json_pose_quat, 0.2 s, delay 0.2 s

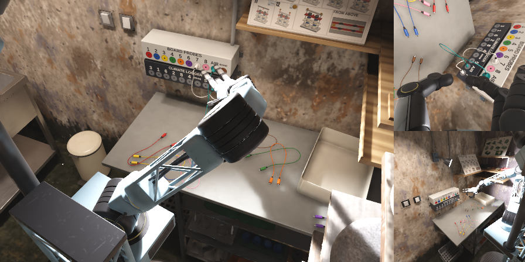R 703 0 349, 46 57 -69, 31 62 72, 24, tips 0 -25 158, 30 125 157, 0 23 160, -30 125 157. Base. Camera -249 -486 1239, 59 37 -72, 52 -85 -2
{"arm": {"position": [0.703, 0.000, 0.349], "rotation": [0.158, 0.240, 0.886, 0.364], "gripper": 0.024, "thumb": [0.000, -0.025, 0.158], "index": [0.030, 0.125, 0.157], "middle": [0.000, 0.023, 0.160], "ring": [-0.030, 0.125, 0.157]}, "base": [0.000, 0.000, 0.000]}

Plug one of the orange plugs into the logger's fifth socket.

{"arm": {"position": [0.695, -0.049, 0.320], "rotation": [0.175, 0.401, 0.865, 0.246]}}
